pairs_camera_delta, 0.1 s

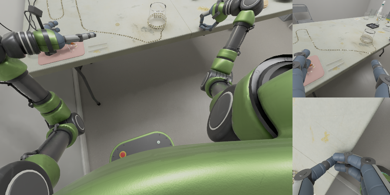R 323 -398 744, -28 15 95, 69 72 9, 0, tips 0 -16 142, 12 -7 134, -12 -7 134. L -266 -241 476, 26 -62 74, 96 26 -11, 126, tips 0 75 145, 12 -74 147, -12 -74 147. Camera 525, 0 -41 -91

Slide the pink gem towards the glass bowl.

R: position x=+0 y=+0 z=+1 rotation rx=+0.0 ry=+0.1 rz=+0.0 grip=+2 thumb thumb_x=+0 thumb_y=-14 thumb_z=+7 index index_x=+0 index_y=-1 index_z=-1 middle middle_x=+0 middle_y=-1 middle_z=-1 | L: position x=+0 y=+0 z=+0
